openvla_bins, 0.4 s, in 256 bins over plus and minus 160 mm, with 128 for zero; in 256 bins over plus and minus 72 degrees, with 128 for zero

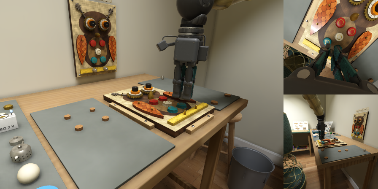R 119 -8 472, -4 93 35, 47 -30 83, 13. Camera 1008, 3 -94 -34

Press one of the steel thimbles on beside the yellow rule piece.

128 142 104 128 128 128 1
